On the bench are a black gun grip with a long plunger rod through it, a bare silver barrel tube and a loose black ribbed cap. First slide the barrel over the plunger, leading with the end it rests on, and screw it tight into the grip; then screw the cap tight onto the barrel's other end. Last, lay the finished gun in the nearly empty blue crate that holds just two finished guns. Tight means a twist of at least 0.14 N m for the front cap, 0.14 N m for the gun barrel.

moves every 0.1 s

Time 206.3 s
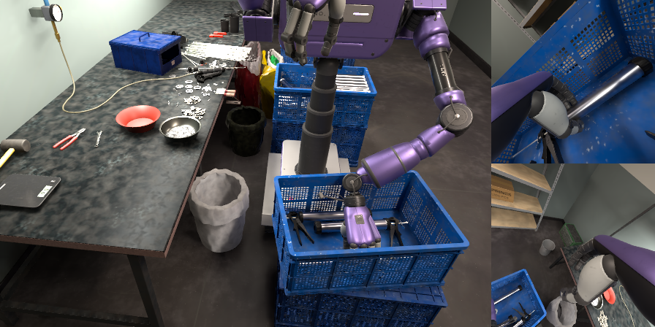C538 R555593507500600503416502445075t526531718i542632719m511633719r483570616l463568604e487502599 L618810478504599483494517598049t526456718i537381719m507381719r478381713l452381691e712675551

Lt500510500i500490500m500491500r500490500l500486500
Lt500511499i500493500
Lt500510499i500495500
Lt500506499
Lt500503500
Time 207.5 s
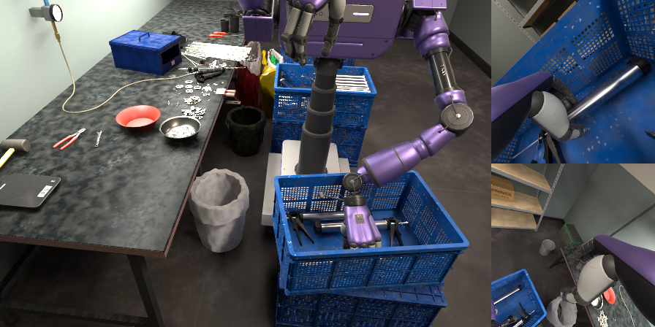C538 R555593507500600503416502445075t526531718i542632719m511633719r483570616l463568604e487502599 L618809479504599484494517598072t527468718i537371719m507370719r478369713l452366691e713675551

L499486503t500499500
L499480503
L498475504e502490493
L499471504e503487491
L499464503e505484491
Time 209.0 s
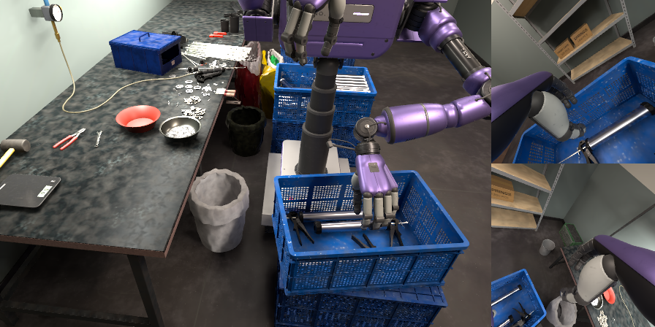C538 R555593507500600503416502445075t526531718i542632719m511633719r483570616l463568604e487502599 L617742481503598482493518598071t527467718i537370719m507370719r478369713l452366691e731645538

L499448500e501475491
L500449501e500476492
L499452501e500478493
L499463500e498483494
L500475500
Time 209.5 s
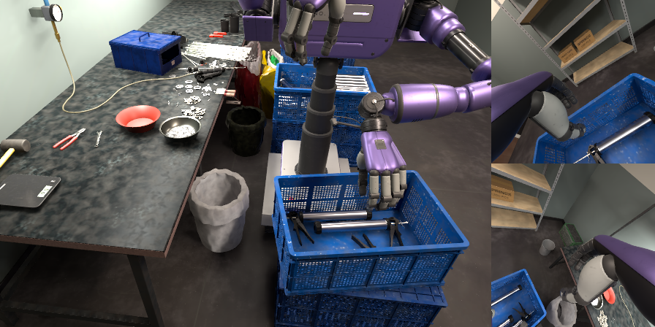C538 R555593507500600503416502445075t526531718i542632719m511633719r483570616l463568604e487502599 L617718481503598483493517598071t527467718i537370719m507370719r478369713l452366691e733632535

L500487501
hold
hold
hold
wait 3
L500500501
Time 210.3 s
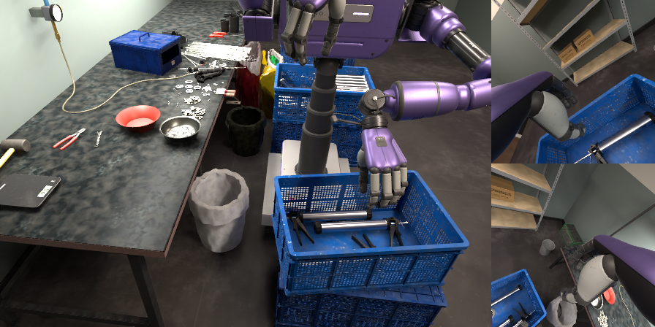C538 R555593507500600503416502445075t526531718i542632719m511633719r483570616l463568604e487502599 L617716481504599483494517598071t527467718i537370719m507370719r478369713l452366691e733631535

L500501501
hold
hold
hold
hold
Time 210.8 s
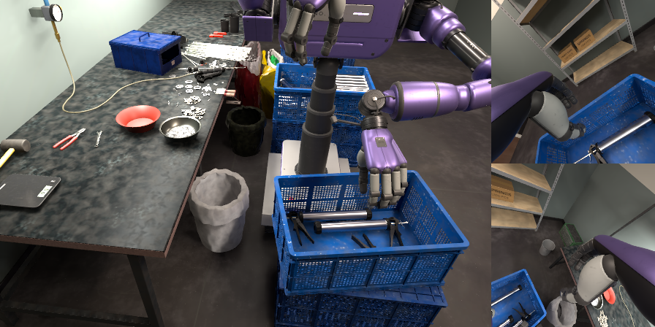C538 R555593507500600503416502445075t526531718i542632719m511633719r483570616l463568604e487502599 L617716481504599483494517598071t527467718i537370719m507370719r478369713l452366691e733631535

hold
hold
hold
hold
hold
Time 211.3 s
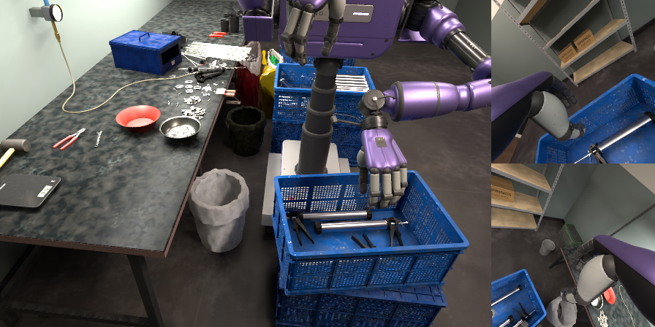C538 R555593507500600503416502445075t526531718i542632719m511633719r483570616l463568604e487502599 L617716481504599483494517598071t527467718i537370719m507370719r478369713l452366691e733631535

done
